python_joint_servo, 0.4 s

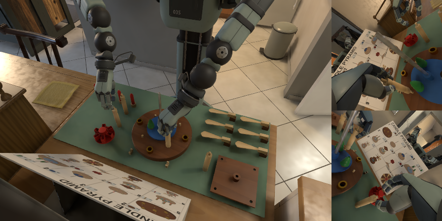R joints 111 32 61 98 43 17 -41, 592 -119 146, 7 2 -100, 96 26 8, 30, tips 12 18 104, 20 61 105, 6 61 105, -8 34 55. L joints 122 16 26 86 4 -5 -46, 627 108 137, 9 -2 -100, -81 58 -8, 8, tips 12 -30 104, 20 -51 105, 5 -50 105, -8 -36 47. Torso joints 728. Base. Camera 968 244 646, -61 -25 -75, -36 93 -2
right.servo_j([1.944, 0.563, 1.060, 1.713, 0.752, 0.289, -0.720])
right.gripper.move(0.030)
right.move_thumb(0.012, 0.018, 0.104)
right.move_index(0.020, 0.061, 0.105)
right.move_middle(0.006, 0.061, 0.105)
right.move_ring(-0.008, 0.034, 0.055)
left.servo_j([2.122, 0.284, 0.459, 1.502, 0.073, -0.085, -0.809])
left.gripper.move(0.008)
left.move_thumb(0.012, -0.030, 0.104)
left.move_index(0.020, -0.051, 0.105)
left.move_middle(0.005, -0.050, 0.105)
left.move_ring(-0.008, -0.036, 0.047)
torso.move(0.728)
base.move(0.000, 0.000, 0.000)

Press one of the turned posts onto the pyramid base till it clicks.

right.servo_j([1.943, 0.557, 1.060, 1.715, 0.753, 0.293, -0.714])
right.gripper.move(0.031)
right.move_thumb(0.013, 0.018, 0.104)
left.servo_j([2.122, 0.287, 0.457, 1.502, 0.071, -0.085, -0.811])
left.gripper.move(0.000)
left.move_thumb(0.013, -0.040, 0.101)
left.move_index(0.019, -0.044, 0.103)
left.move_middle(0.005, -0.047, 0.104)
